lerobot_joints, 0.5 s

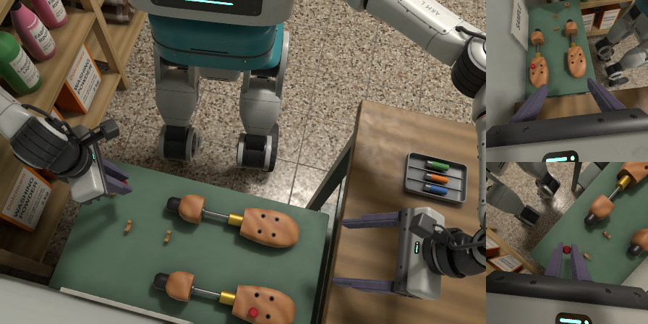R joints 100 44 -102 102 -71 76 -61, 434 -141 82, -11 23 -97, 90 43 0, 18. L joints 99 51 -98 58 -49 92 -89, 539 300 162, -8 -58 -81, -99 13 0, 94. Torso joints 305. Base. Camera 689 103 907, -37 0 -93, -10 99 4
{"right_j1.pos": 99.8, "right_j2.pos": 43.5, "right_j3.pos": -102.1, "right_j4.pos": 101.9, "right_j5.pos": -71.0, "right_j6.pos": 75.9, "right_j7.pos": -60.7, "right_grip.pos": 14, "left_j1.pos": 99.0, "left_j2.pos": 50.6, "left_j3.pos": -98.0, "left_j4.pos": 58.4, "left_j5.pos": -49.0, "left_j6.pos": 91.9, "left_j7.pos": -88.7, "left_grip.pos": 73, "t1.pos": 304.6, "forward.pos": 0.0, "left.pos": 0.0, "turn_left.pos": 0.0}

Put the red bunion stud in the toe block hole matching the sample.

{"right_j1.pos": 99.7, "right_j2.pos": 23.4, "right_j3.pos": -102.2, "right_j4.pos": 90.6, "right_j5.pos": -70.1, "right_j6.pos": 70.9, "right_j7.pos": -46.8, "right_grip.pos": 0, "left_j1.pos": 99.0, "left_j2.pos": 50.6, "left_j3.pos": -98.0, "left_j4.pos": 58.4, "left_j5.pos": -49.0, "left_j6.pos": 91.9, "left_j7.pos": -88.7, "left_grip.pos": 73, "t1.pos": 304.3, "forward.pos": 0.1, "left.pos": 0.1, "turn_left.pos": 0.0}
